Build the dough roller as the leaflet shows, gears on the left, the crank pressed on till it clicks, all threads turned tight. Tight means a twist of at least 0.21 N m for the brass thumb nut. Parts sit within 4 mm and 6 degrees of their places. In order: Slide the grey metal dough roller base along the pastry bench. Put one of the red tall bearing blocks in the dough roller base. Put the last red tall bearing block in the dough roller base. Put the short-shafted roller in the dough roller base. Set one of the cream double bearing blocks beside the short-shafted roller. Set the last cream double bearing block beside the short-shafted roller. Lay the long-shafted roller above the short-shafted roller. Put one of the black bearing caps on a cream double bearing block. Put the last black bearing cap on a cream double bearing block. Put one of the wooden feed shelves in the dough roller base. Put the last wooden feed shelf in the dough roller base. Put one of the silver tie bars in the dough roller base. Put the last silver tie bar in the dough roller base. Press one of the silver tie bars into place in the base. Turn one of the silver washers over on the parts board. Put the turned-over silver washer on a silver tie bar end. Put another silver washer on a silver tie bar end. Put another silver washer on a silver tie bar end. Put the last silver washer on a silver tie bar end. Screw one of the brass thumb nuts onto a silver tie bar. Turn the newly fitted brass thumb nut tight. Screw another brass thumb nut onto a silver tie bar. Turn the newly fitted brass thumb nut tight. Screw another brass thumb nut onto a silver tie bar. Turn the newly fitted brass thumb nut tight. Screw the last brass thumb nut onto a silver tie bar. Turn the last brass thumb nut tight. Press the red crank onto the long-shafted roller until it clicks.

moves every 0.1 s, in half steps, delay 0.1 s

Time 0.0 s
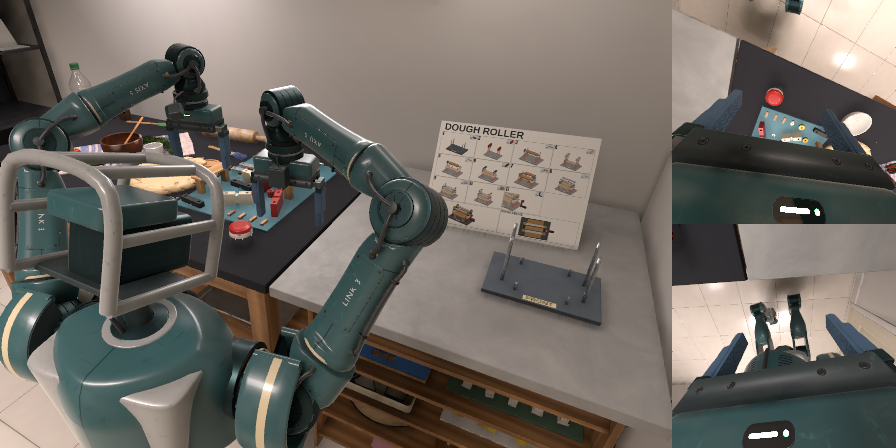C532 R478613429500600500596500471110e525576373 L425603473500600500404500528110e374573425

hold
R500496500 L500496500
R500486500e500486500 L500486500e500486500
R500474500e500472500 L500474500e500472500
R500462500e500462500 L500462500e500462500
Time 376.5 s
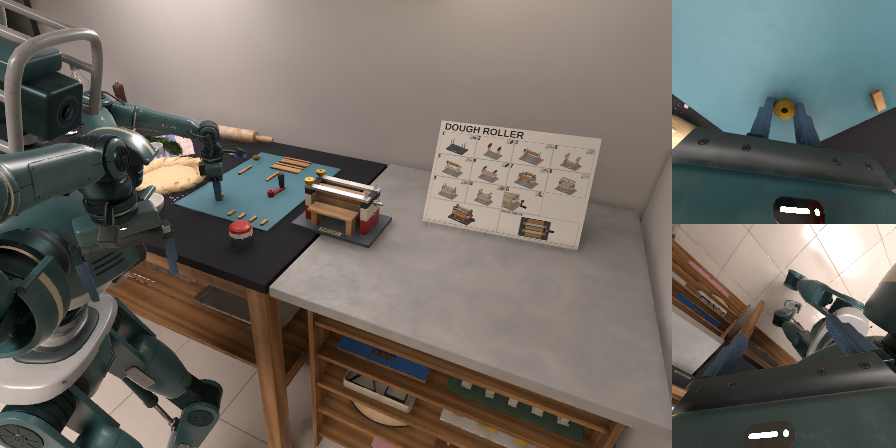C532 R420617384500600500418500443110e415548311 L404670558499600501524501403026e337591534

hold
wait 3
L500478500
L500454500e489498492
L500434500e485498490
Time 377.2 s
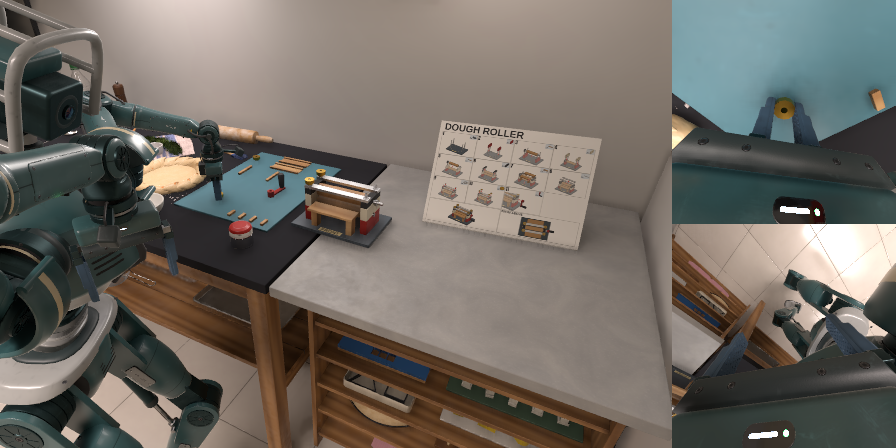C532 R420617384500600500418500443110e415548311 L404668558500600501524501403025e337590534

L500422500e485498490
L500410500500500500500
L500398500
L498394499
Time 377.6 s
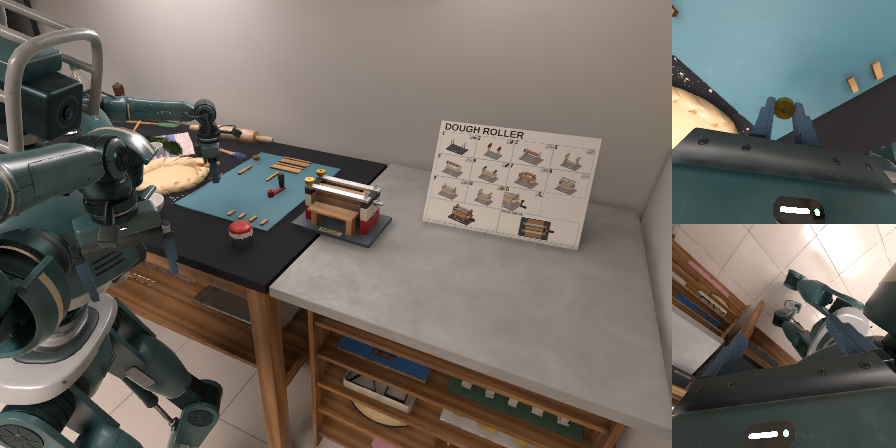C532 R420617384500600500418500443110e415548311 L404651558500600501524501403025e334589531

L498396499
L500394500
L502394501e516460500
L513398498500496500500e523436495
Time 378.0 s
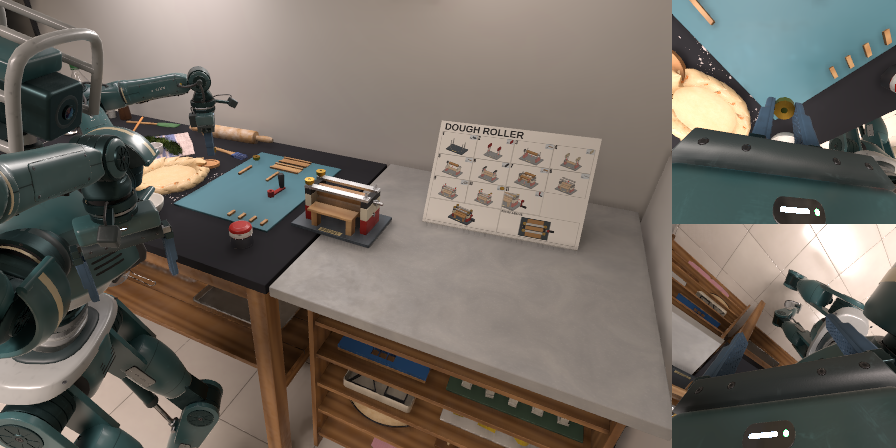C532 R420617384500600500418500443110e415548311 L404628558500600501524501403025e335585531

L532406492500490500500e535424494
L563434484500480500500e554430504
L588466480498472499500e572452518
L602488476498468499500e582472529
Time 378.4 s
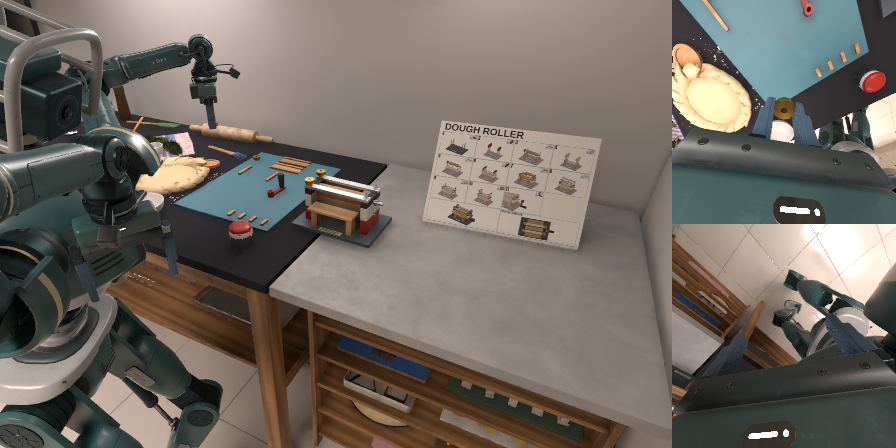C532 R420617384500600500418500443110e415547311 L411609556500600501532501405025e342571530

L605498475500466500500
L605500475501466498500
L605500475499466497500
L605500475499466497500
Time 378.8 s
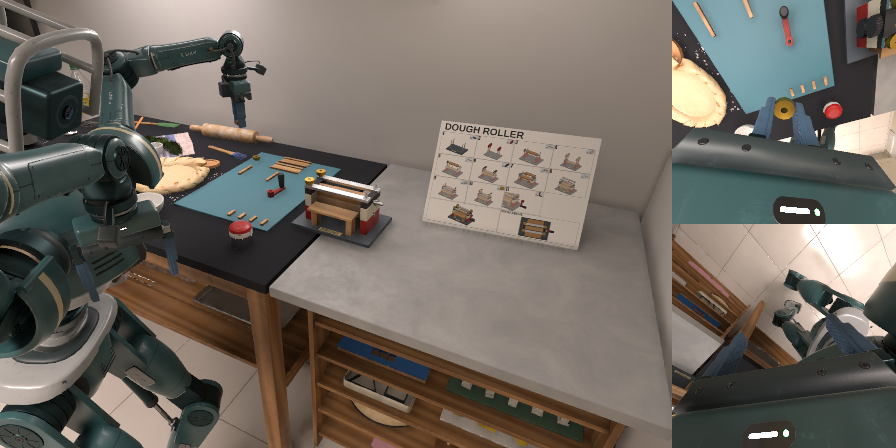C532 R420617384500600500418500443110e415547311 L433607551499600501554501416025e361566536

L605500475501466498500
L605500475501466498500
L605500475501466498500
L605500475501466498500
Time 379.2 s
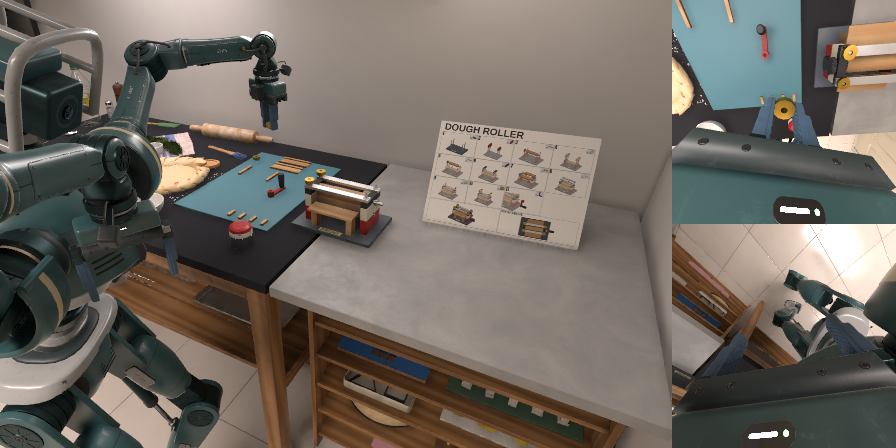C532 R420617384500600500418500443110e415547311 L456607545499600500573501432025e382559535

L606500476499466497500
L606498476499466497500
L606498476501466498500e606508460
L597498477501470498500e595526467
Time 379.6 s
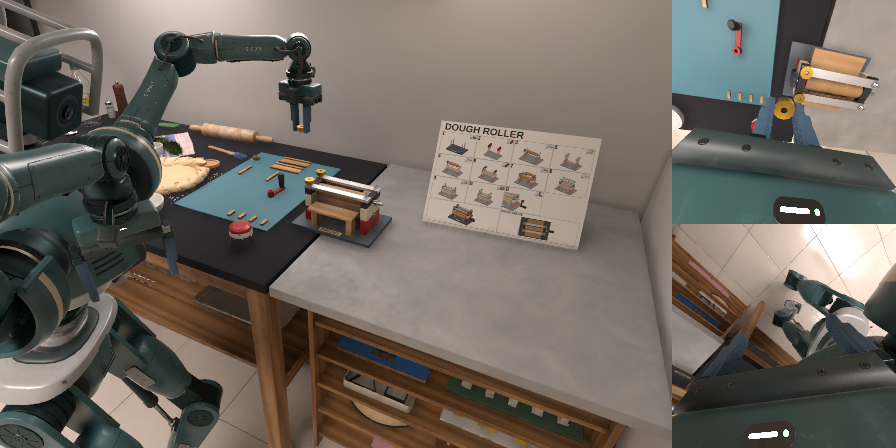C532 R420617384500600500418500443110e415547311 L478607539499600499588500453025e405554526

L583500481501474498500e582532470
L562500486501480498500e563524473
L540500490501488498500e542514477
L519498494501494498500e520506488
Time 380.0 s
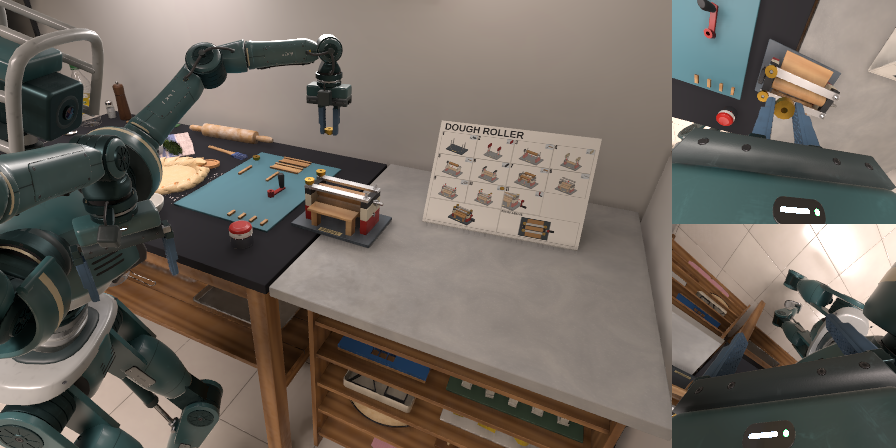C532 R420617384500600500418500443110e415548311 L496607534500600500596500471025e423560519

hold
hold
L499500502
hold
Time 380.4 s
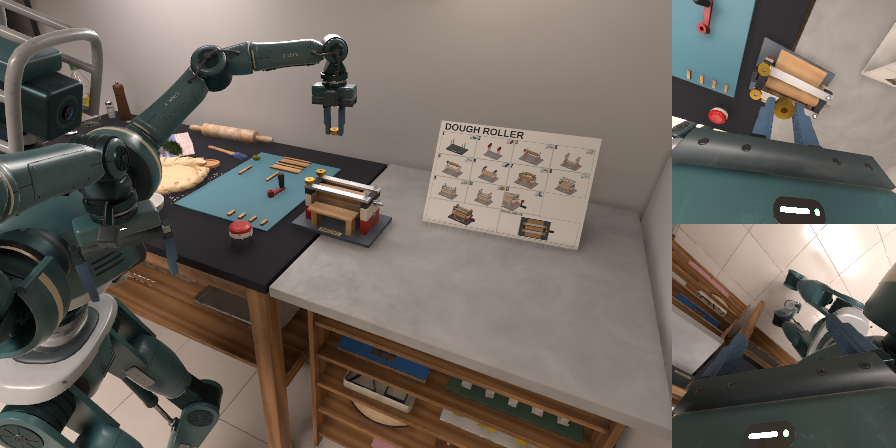C532 R420617384500600500418500443110e415548311 L499607534500600500596500473025e425560517

hold
hold
L499500502
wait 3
B500500495
B500500481
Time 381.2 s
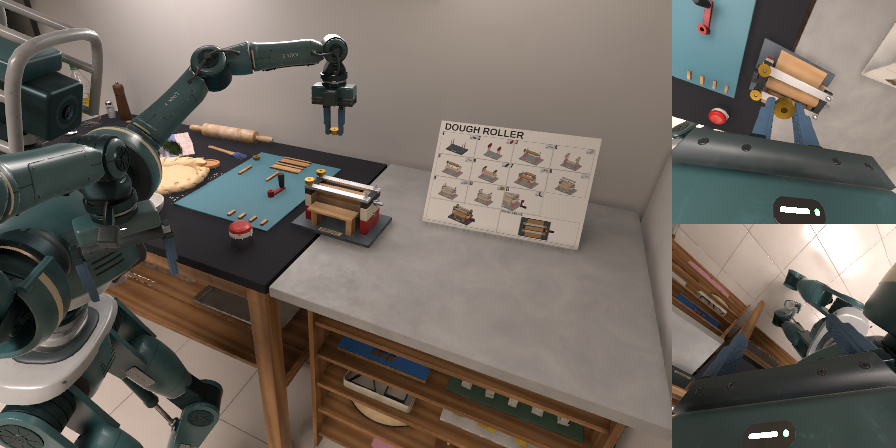C532 R420617384500600500418500443110e415548311 L499607534501600500596500473025e425560517

B499500463
B499500450
B499500446
B499500451
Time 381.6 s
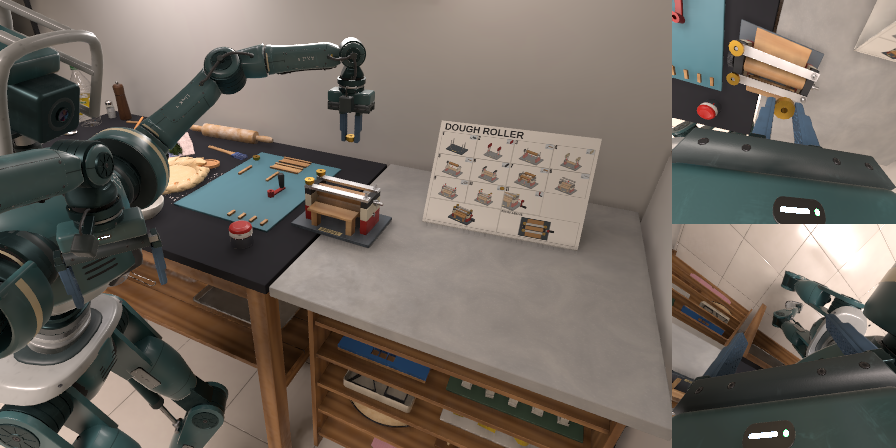C532 R416617378500600500411500453110e405548307 L512607518500600500593500462025e435560511

B499499465
B500500484
hold
L501500503
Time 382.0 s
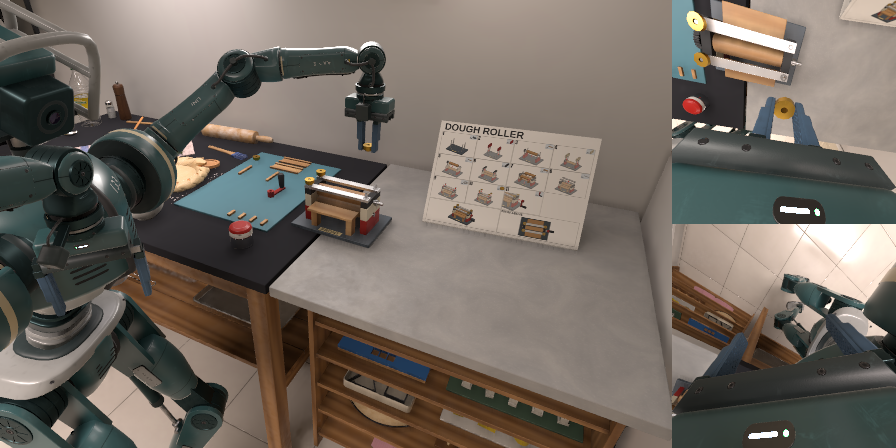C532 R413617374500600500408500461110e393548303 L520607504500600500589500454025e445560503

hold
hold
hold
hold
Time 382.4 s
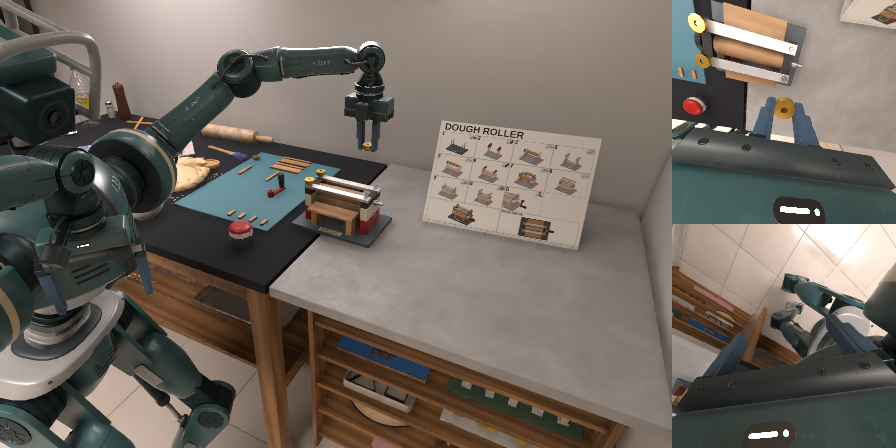C532 R413617375500600500408500461110e393548304 L520607505501600500589500455025e445560504

L500530500
L500560500
L500578500
L501582498
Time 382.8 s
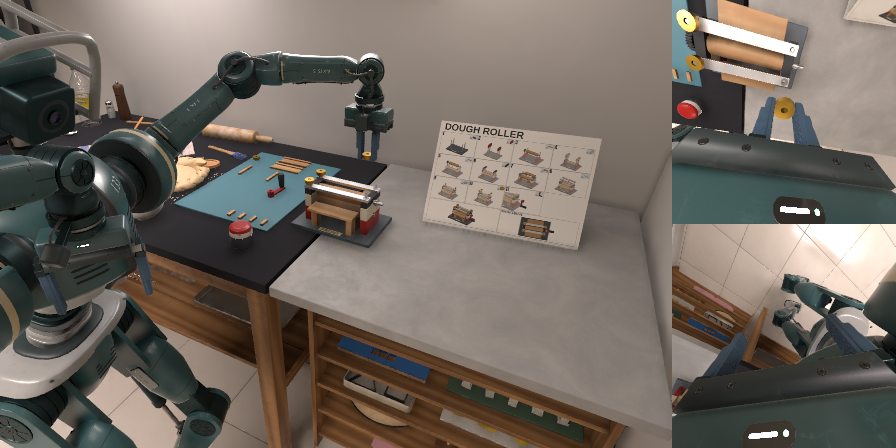C532 R413617375500600500408500461110e393548304 L520615505500600500589500455025e445562506

L501580498
L501574498
L500556500
L500538500
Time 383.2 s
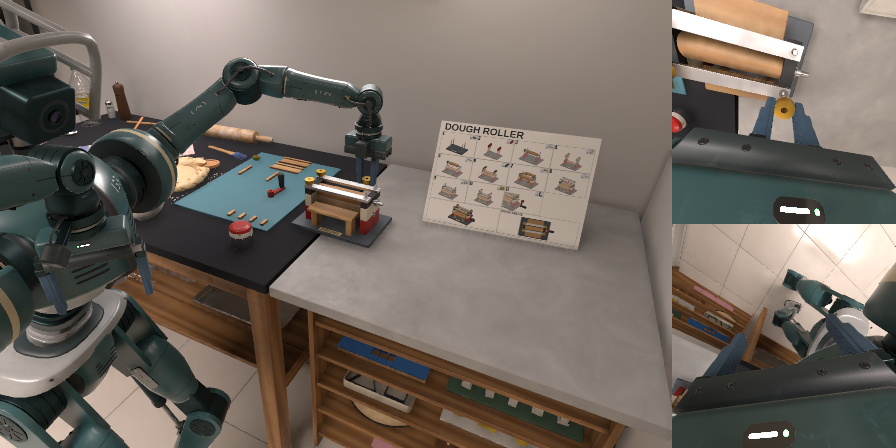C532 R413617375500600500408500461110e393548304 L520632505500600500589500454025e445566509

L500518500500500500500
hold
hold
hold
L498504499
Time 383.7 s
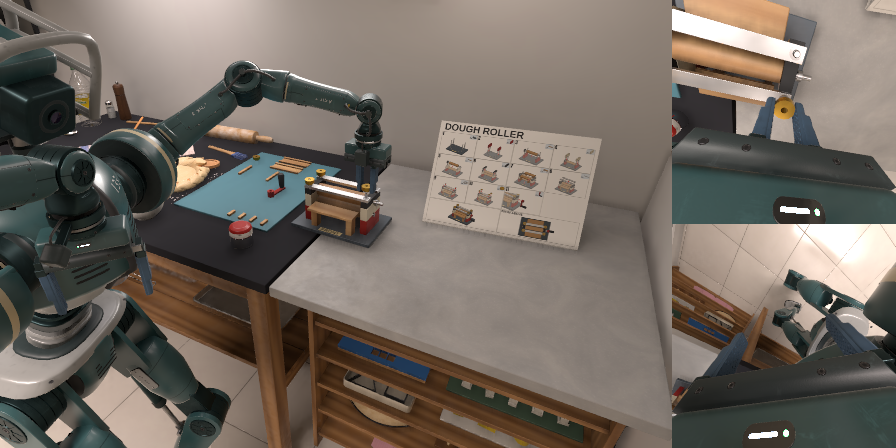C532 R413617375500600500408500461110e393548304 L520636505500600500589500455025e446567509

L499510497
L500512500
L500510500
L500506500
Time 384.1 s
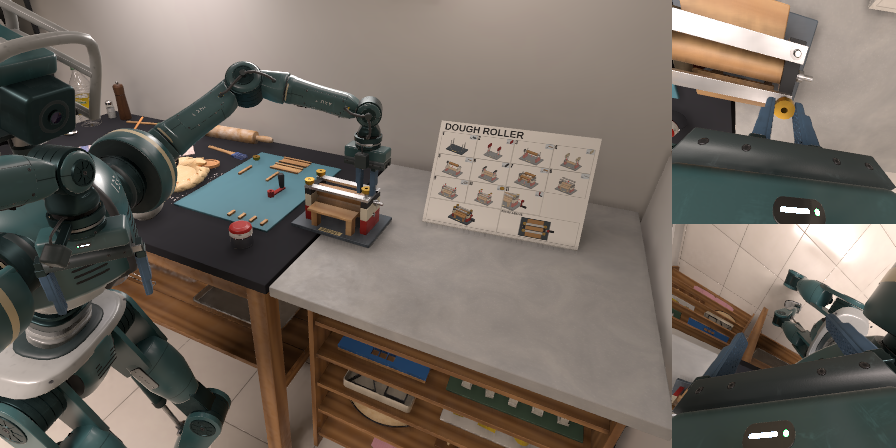C532 R413617375500600500408500461110e393548304 L520638505500600500589500454025e446568509

L500504500502500501500
hold
hold
L500502500
L500506500500508500500
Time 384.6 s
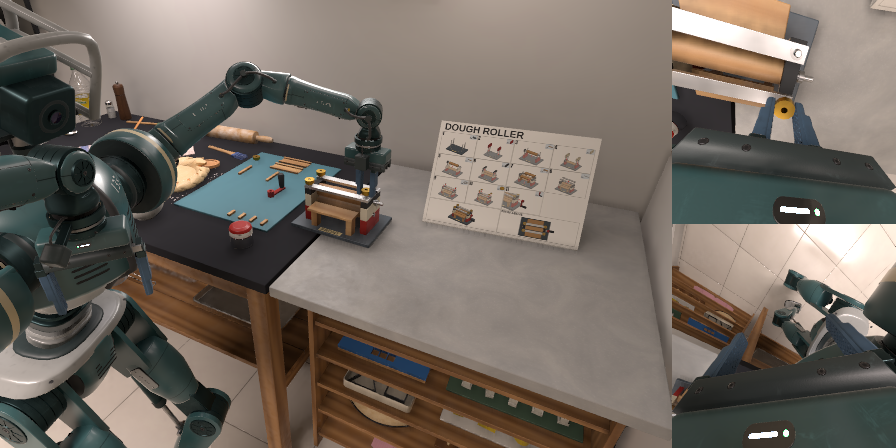C532 R413617375500600500408500461110e393548304 L520639505500600501589501454025e446568509

L500506500499544502500
L500502500499584502500e500518513
L502500501498604499500
L502500501498610499500
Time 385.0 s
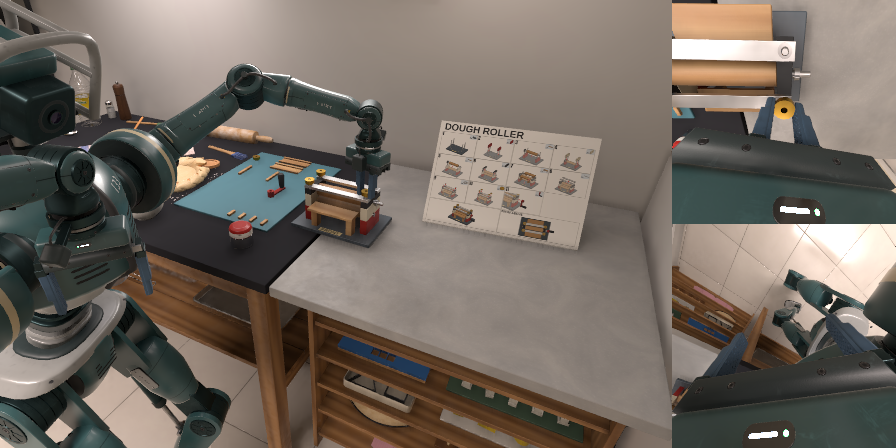C532 R413617375500600500408500461110e393548304 L520639505499600501570501429025e447570510

L502500501498608499500
L503500499498608499500
L503500499498610499500
L503500499497608501500
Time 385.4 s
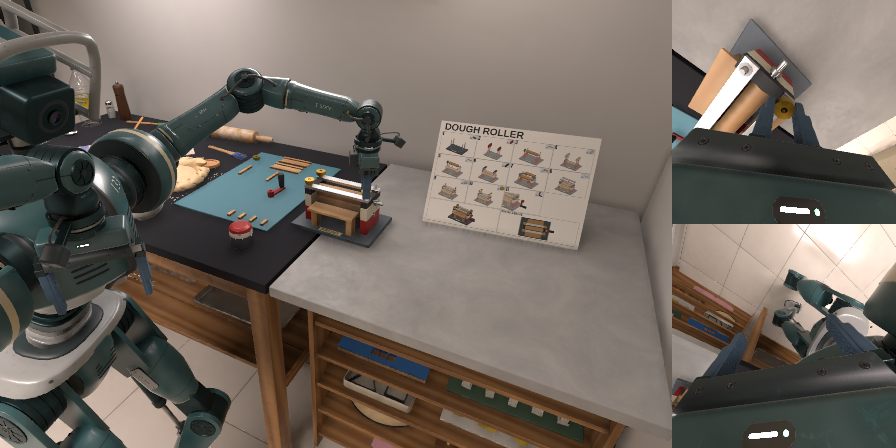C532 R413617375500600500408500461110e393548304 L520640505500600501496501400025e446572513

L503500499499608502500
L502500496498608499500e499514511
L502500496498608499500
L502500496497610501500
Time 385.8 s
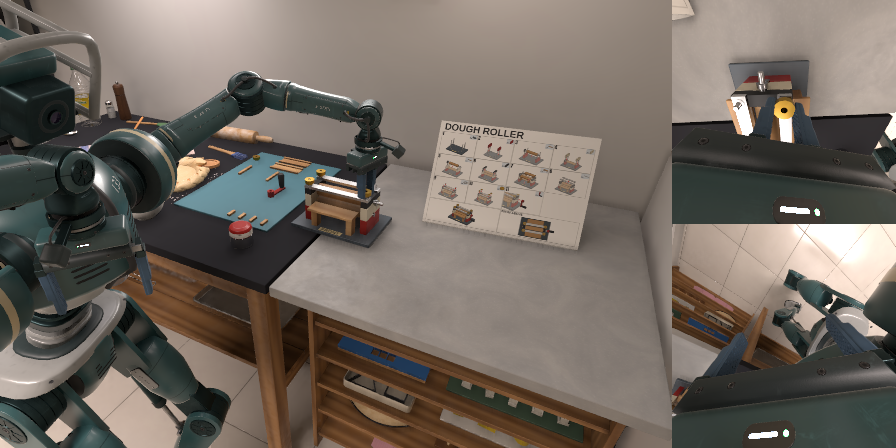C532 R413617375500600500408500461110e393548304 L520640505500600501425501433025e446575514

L502500496497608501500
L500500496499608502500
L500500496499608502500
L500500496499608502500
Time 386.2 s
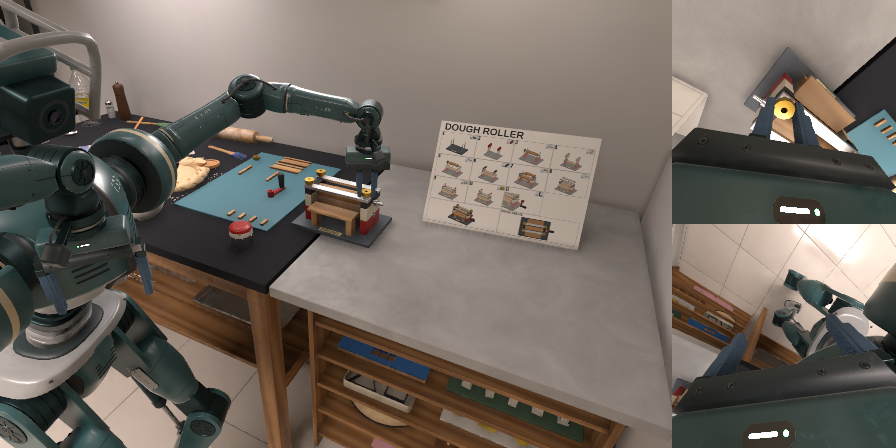C532 R413617375500600500408500461110e393548304 L520640505500600501400500509025e446576515

L498500495499606502500
L497500496499608502500
L497500496499608502500
L497500496499600502500
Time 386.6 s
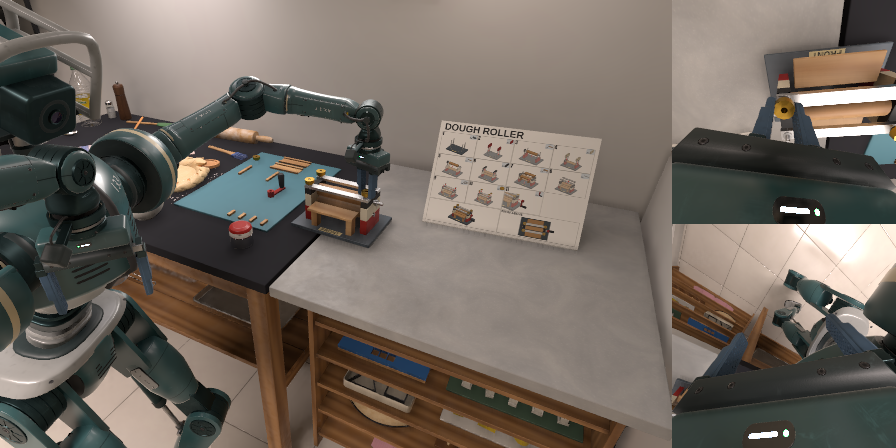C532 R413617375500600500408500461110e393548304 L520640505501600501438500578025e446578516

L496500498501562503500
L496498498501522503500
hold
hold
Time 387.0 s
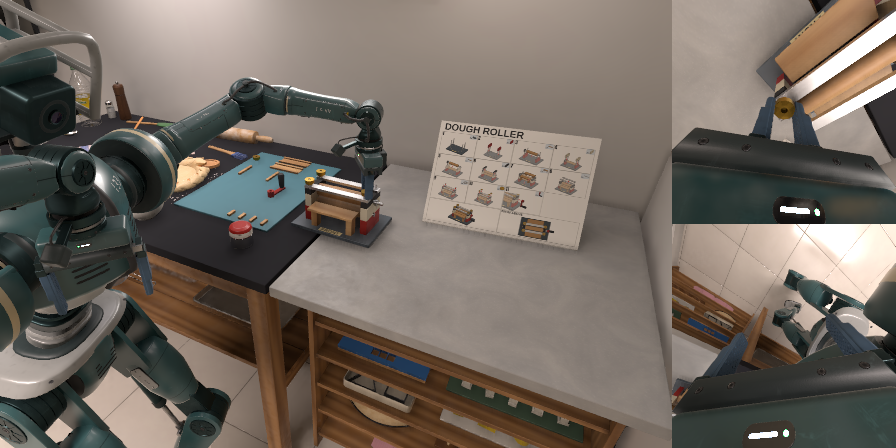C532 R413617375500600500408500461110e393548304 L521640505501600501481500598025e446578516

L496500498499500502511
hold
hold
hold
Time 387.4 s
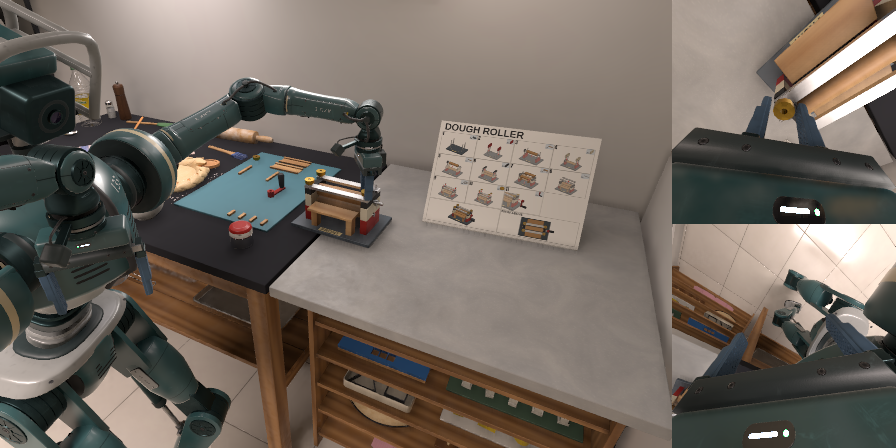C532 R413617375500600500408500461110e393548304 L520640505500600500482500598036e446578516

L500500500502492501500
L500500500502454501500
L500500500500414500500
L500500500501394498500
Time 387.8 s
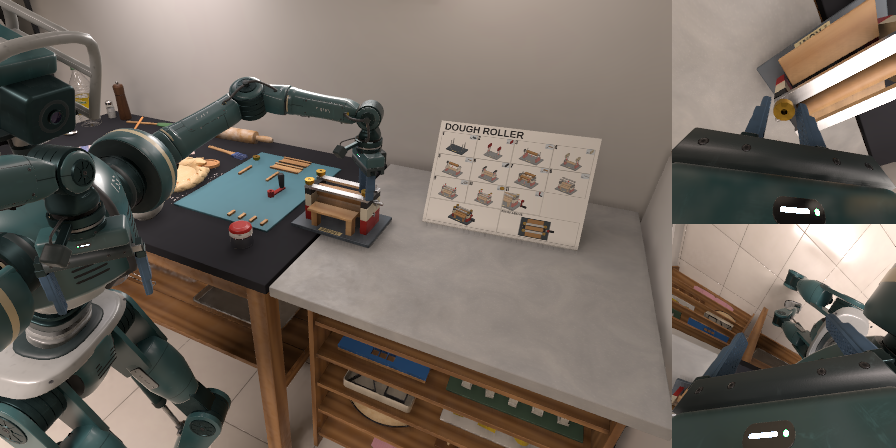C532 R413617375500600500408500461110e393548304 L520640505499600501459499591036e446578516

L500500500501392498500e498496499
L500500500500392500500
L500500500500394500500
L500498500500392500500
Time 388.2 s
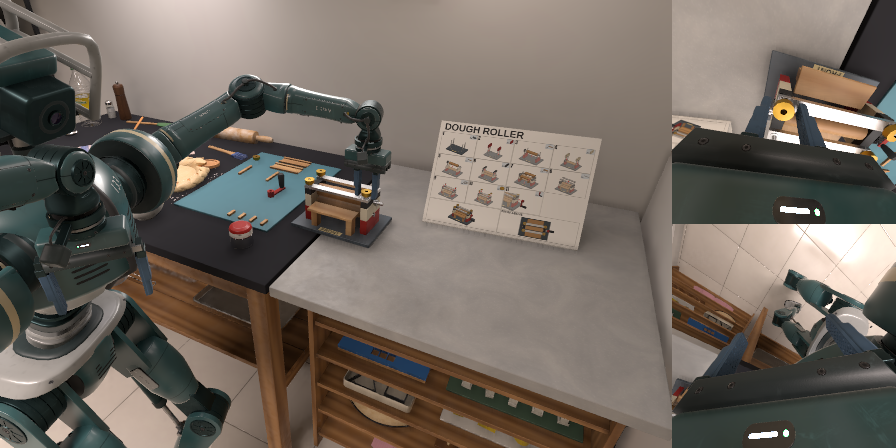C532 R413617375500600500408500461110e393548304 L520640505500600501406499534036e446576515

L500500500500392500500
L500502500500392500500
L500500500501394498500e501494498
L500500500501392498500
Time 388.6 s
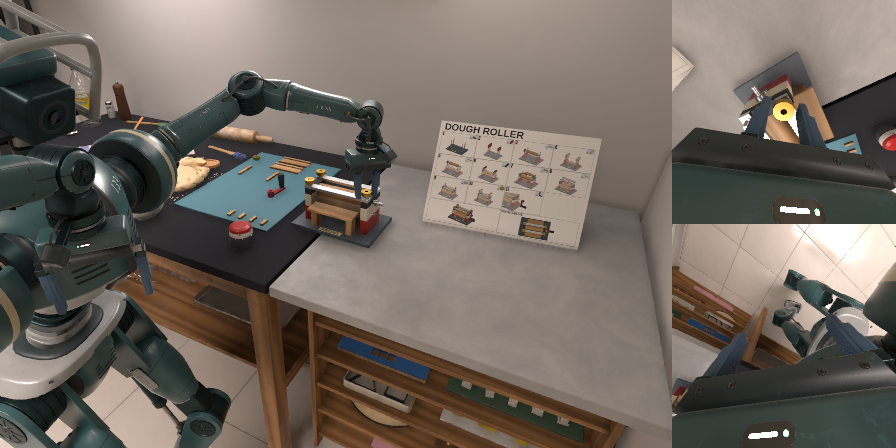C532 R413617375500600500408500461110e393548304 L520640505499600501411500455036e446574513

L500500500500392500500
L500500500500392500500
L500500500500390500500
L498500499500392500500
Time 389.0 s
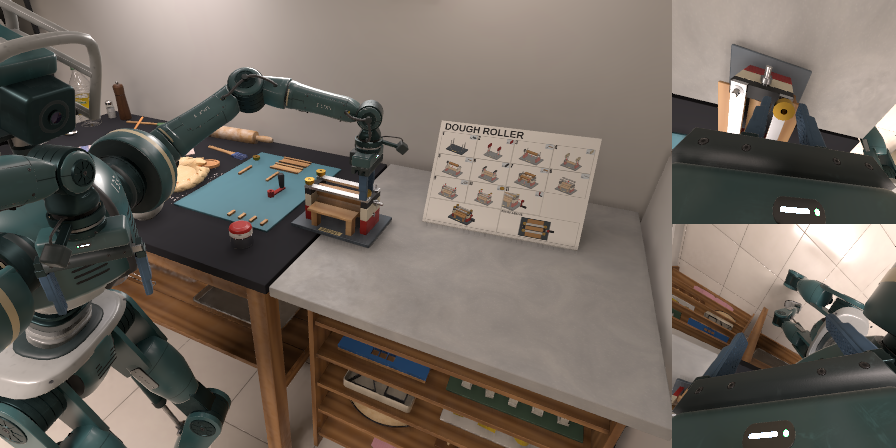C532 R413617375500600500408500461110e393548304 L520640505499600500471500404036e446572512

L500500500500390500500
L501500498502392501500e500492491
L501500498502392501500
L500502500500394500500
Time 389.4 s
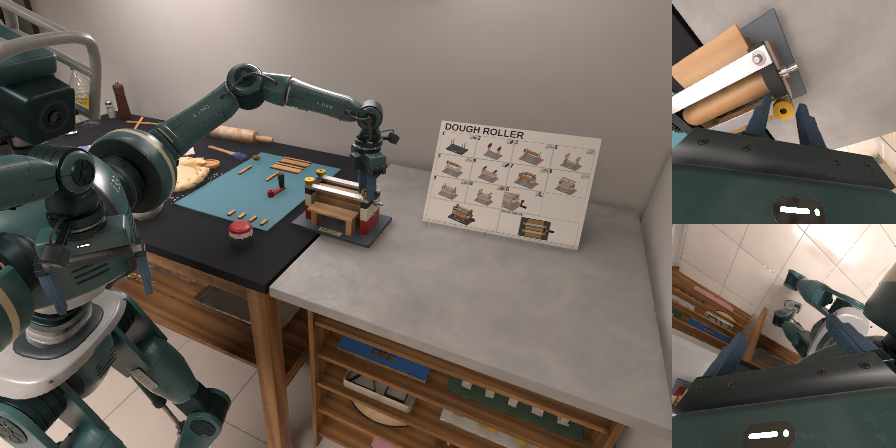C532 R413617375500600500408500461110e393548304 L520640505499600500550501414036e447569509

L500500500501394498500
L500500500500392500500e499496497
L500500500500390500500
L499500502500392500500e499502502
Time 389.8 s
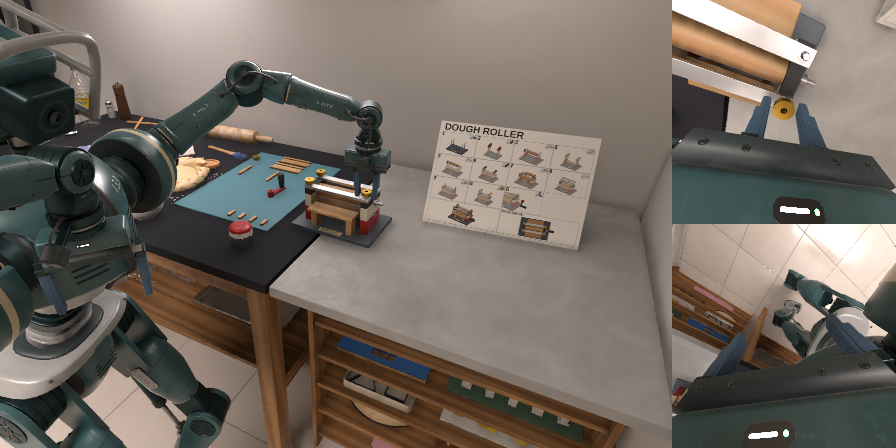C532 R413617375500600500408500461110e393547304 L520640505500600500597500477036e447567508

L500500500502394501500e499502502
L500500500502392501500e501504503
L500500500500390500500
L499502502500392500500
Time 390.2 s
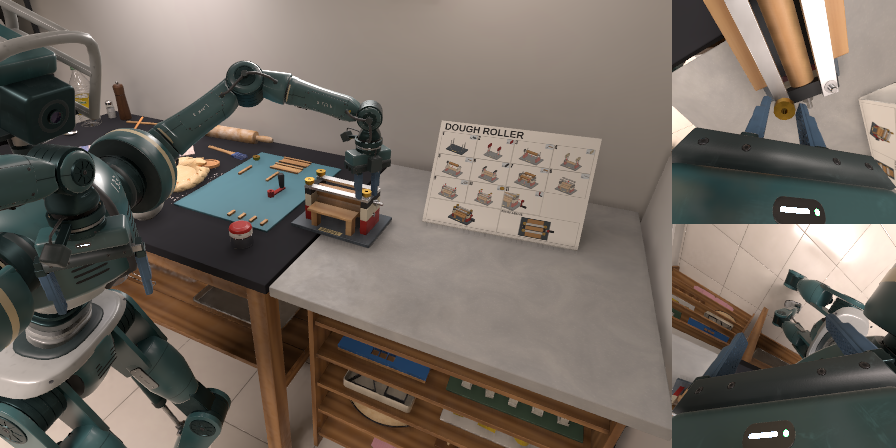C532 R413617375500600500408500461110e393547304 L520640505500600501584500554036e447567508

L500500500500400500500
L501498498500436500500
L500500500500478500500
hold
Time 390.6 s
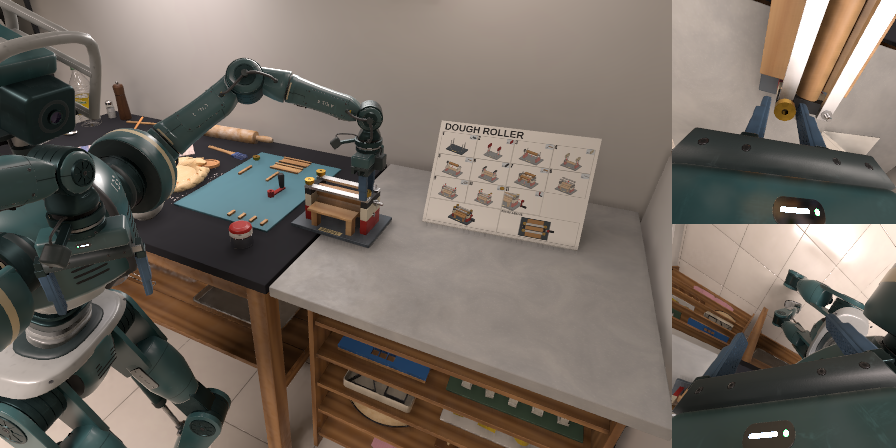C532 R413617375500600500408500461110e393547304 L520640505500600500540500592036e448565505

hold
L500500500500502500464
hold
L500500500500500500500
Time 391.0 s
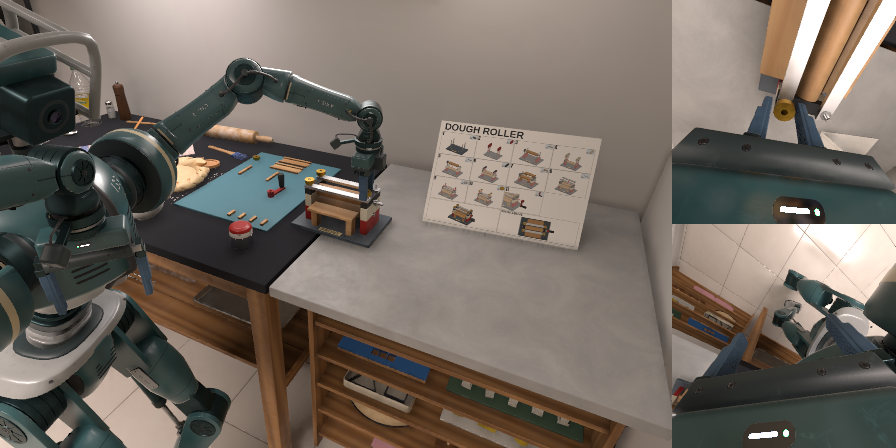C532 R413617375500600500408500461110e393547304 L520640505500600500540500592028e448565505

hold
L499500497500508500500
L499500497500546500500
L499500497500586500500e497514519
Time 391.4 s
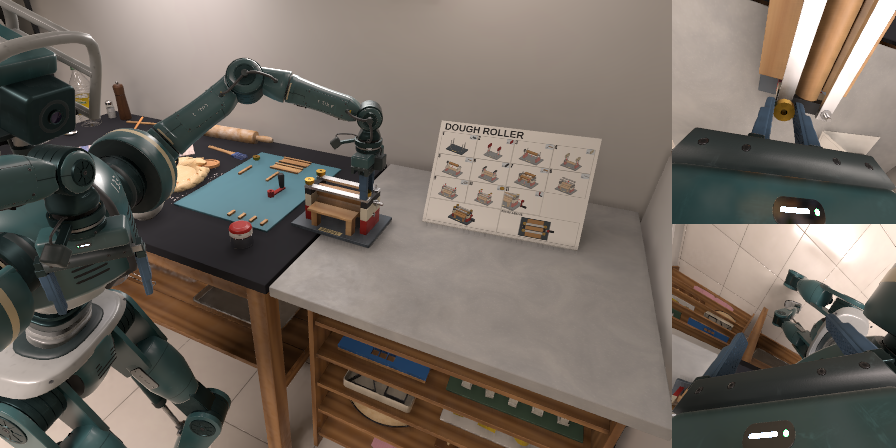C532 R413617375500600500408500461110e393547304 L520640505500600501546499589026e448565505

L499500497500604500500
L499500497499608502500
L499500497499608502500
L499500497497610501500
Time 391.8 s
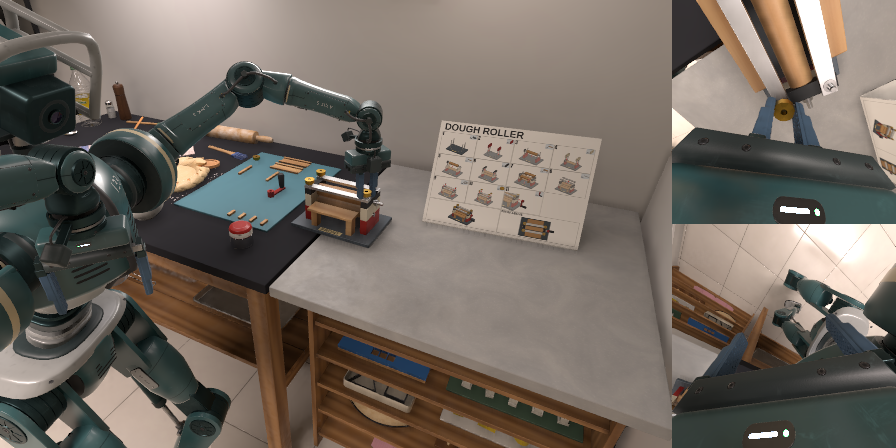C532 R413617375500600500408500461110e393547304 L520640505500600501594500533025e447568508

L499500497497612501500
L499500497499608502500
L499500497500610500500e499518515
L499500497500610500500
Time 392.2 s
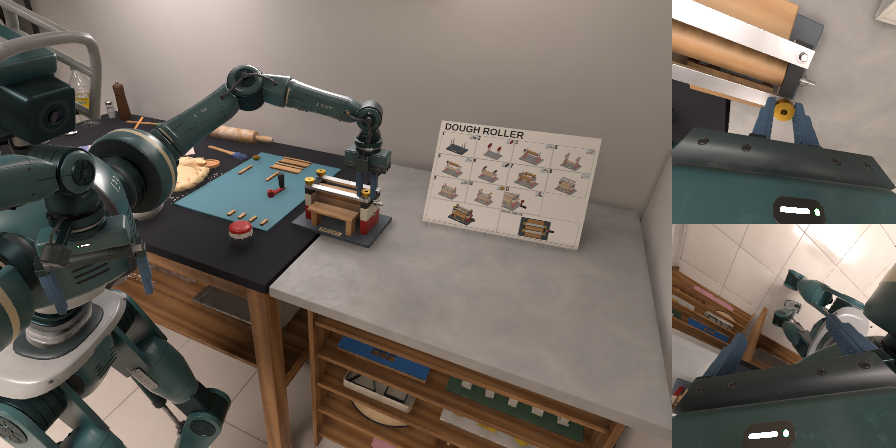C532 R413617375500600500408500461110e393547304 L520640505500600501593500463025e447570511

L498500499499608502500
L498500499499608502500
L498500499499608502500
L498500499499610502500
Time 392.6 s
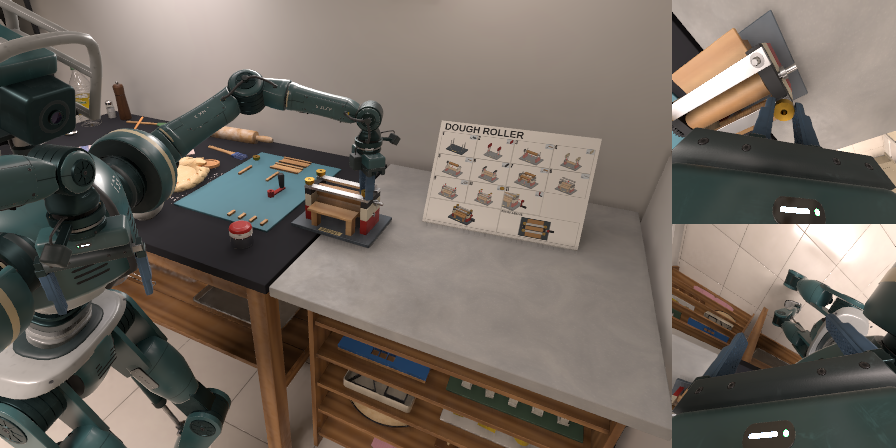C532 R413617375500600500408500461110e393548304 L520640505500600501527501404025e446573513

L498500499500610500500e499514511
L498500499500610500500
L498500499499606502500
L498500499499608502500
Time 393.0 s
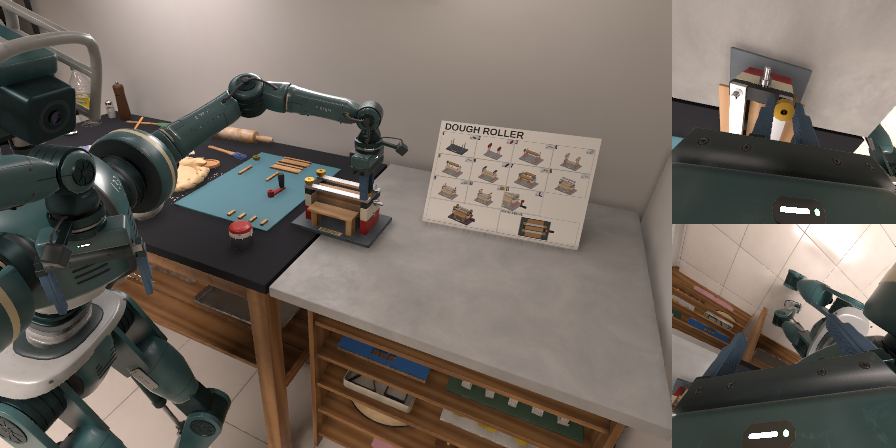C532 R413617375500600500408500461110e393548304 L520640505500600501449501414025e446576515

L498500499499610502500
L498500499499608502500
L498500499499610502500
L498500499499606502500
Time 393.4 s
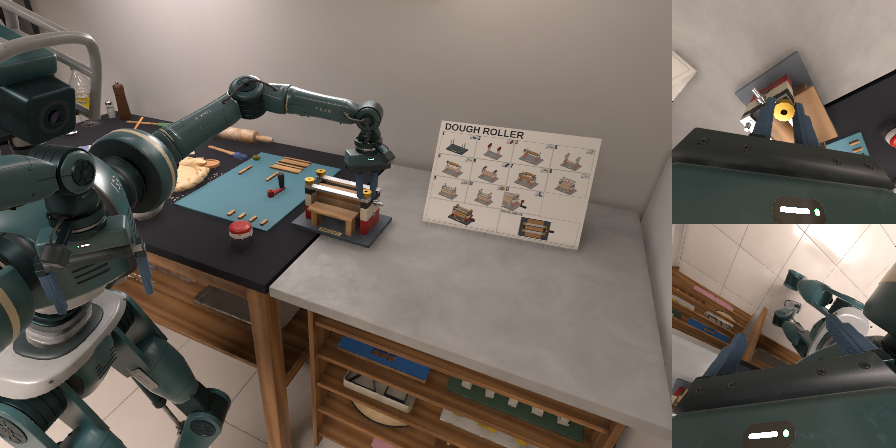C532 R413617375500600500408500461110e393548304 L520640505500600501402500478025e446577516

L500500500499608502500
L498500499499610502500e502498496
L500500500500608500500
L500500500500608500500
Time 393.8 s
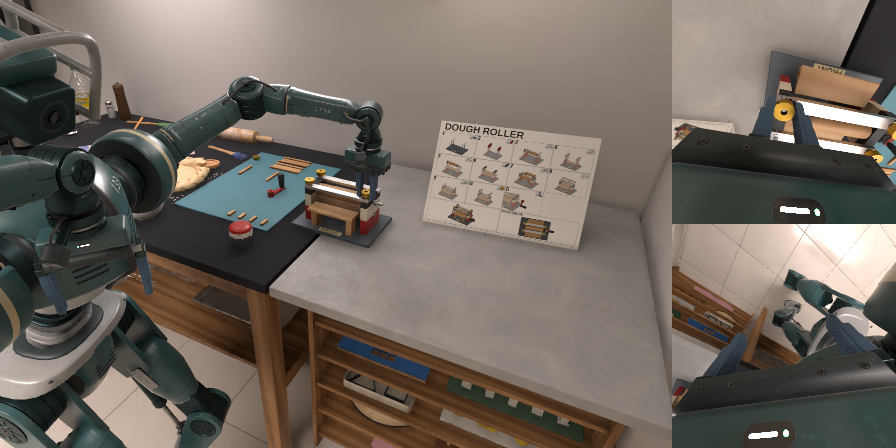C532 R413617375500600500408500461110e393548304 L520640505500600500412500547025e446578516

L500500500502608501500
L500500500502600501500
L500500500500564500500
L500500500500524500500
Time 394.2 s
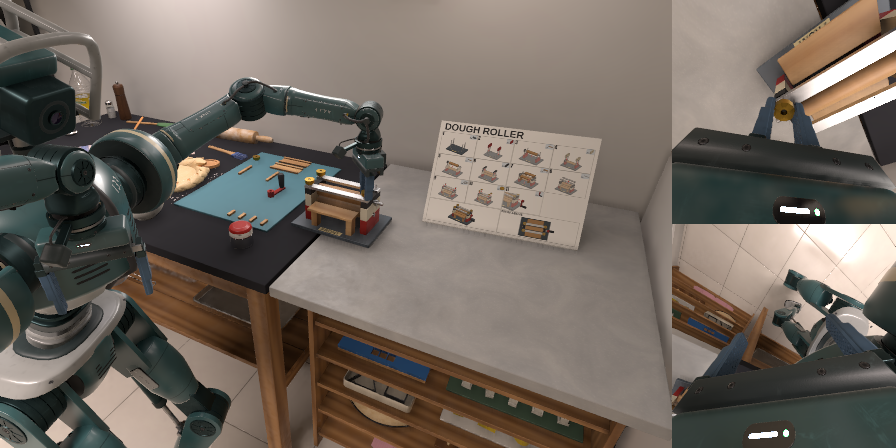C532 R413617375500600500408500461110e393548304 L520640505500600500477500597025e446578516

hold
hold
L500500500500500500511
hold
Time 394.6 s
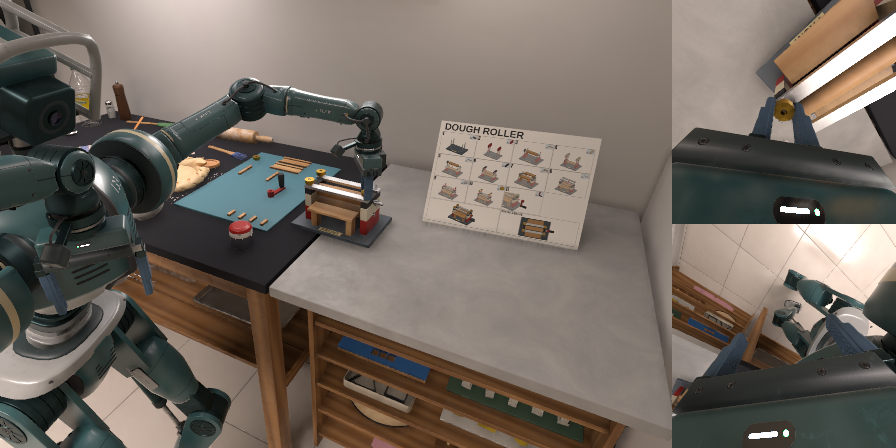C532 R413617375500600500408500461110e393548304 L520640505500600500481500598025e446578516

hold
hold
L500498500500492500500
L500498500500454500500
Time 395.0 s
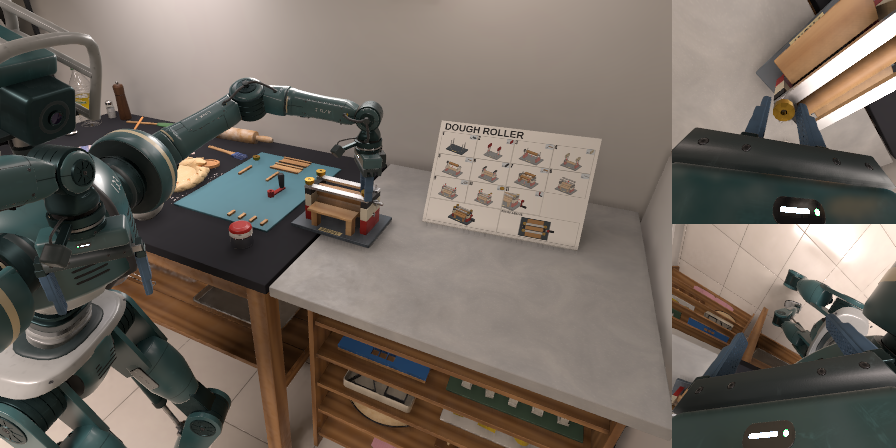C532 R413617375500600500408500461110e393548304 L520640505500600500481500598036e446578516

L501500498500414500500
L500500500502396501500
L500500500500392500500
L500500500500390500500e499494497
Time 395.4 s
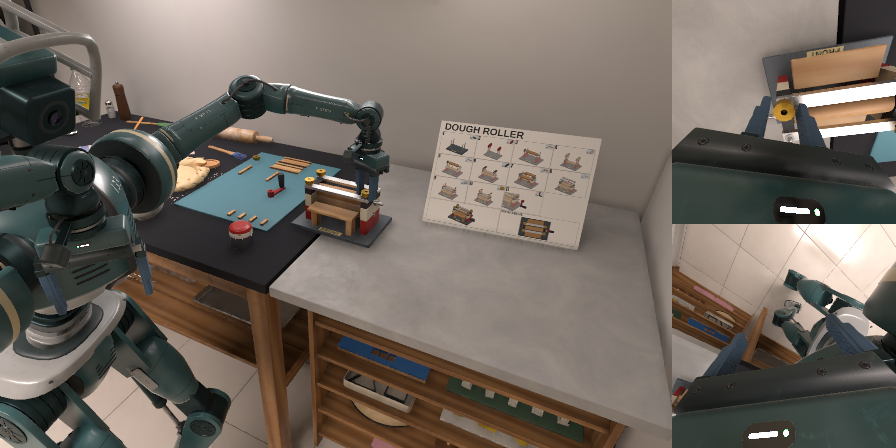C532 R413617375500600500408500461110e393548304 L520640505500600501427499569036e446577515

L500500500500390500500
L500500500500392500500
L500500500500392500500
L498500499500392500500
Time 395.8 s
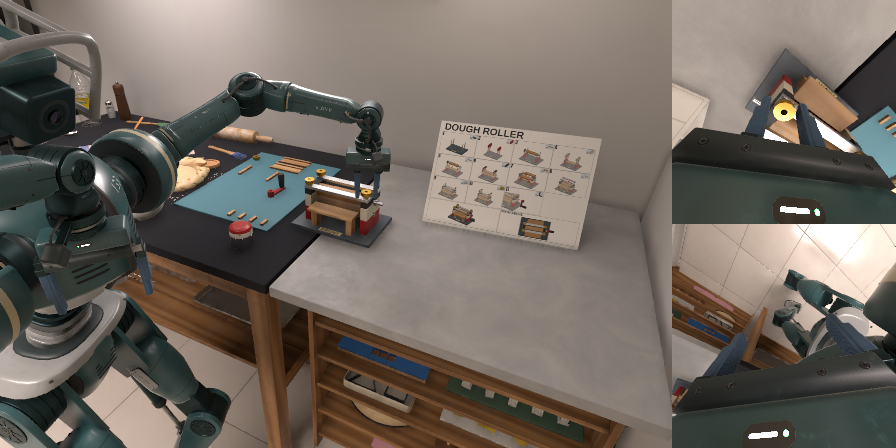C532 R413617375500600500408500461110e393548304 L520640505500600500400500494036e446575514

L500500500501392498500e500492496
L500500500500392500500
L500500500500392500500
L500498500500390500500
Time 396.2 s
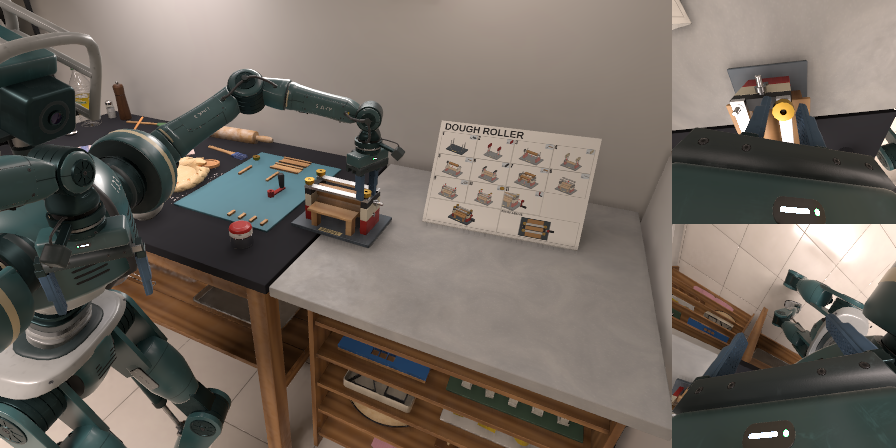C532 R413617375500600500408500461110e393548304 L520640505500600500435500424036e446573512

L500498500502390501500
L500500500502392501500e500490491
L500500500500392500500
L500500500500392500500
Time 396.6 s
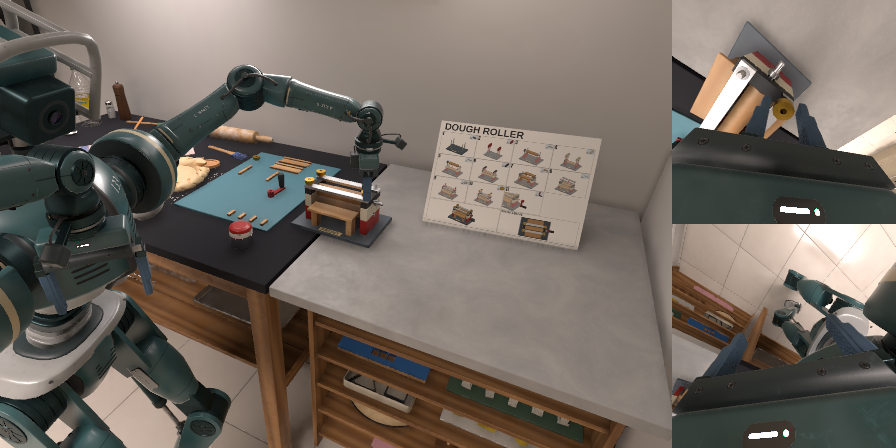C532 R413617375500600500408500461110e393548304 L520640505499600500512501401036e447570510

L500500500501392498500
L500500500501392498500
L500500500500392500500e502498496
L500500500500394500500
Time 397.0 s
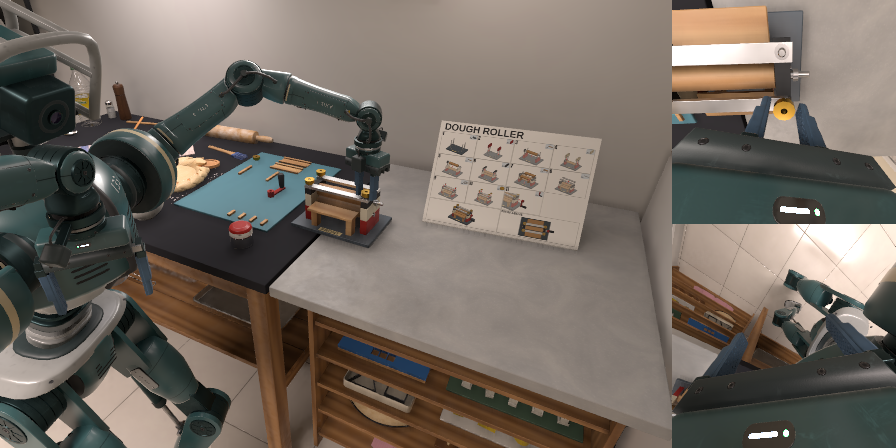C532 R413617375500600500408500461110e393548304 L520640505500600500580500441036e447567507

L500500500500394500500e501502503
L501498498500392500500
L499500502500392500500e503504504
L500500500500392500500e501504503
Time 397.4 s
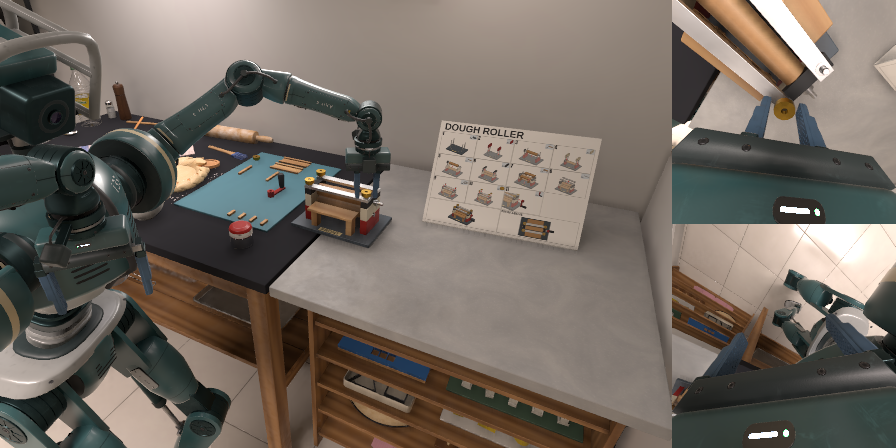C532 R413617375500600500408500461110e393548304 L520640505500600500599500516036e447567507

L500502500500390500500e501504503
L500500500500392500500
L500500500500398500500
L500498500500438500500
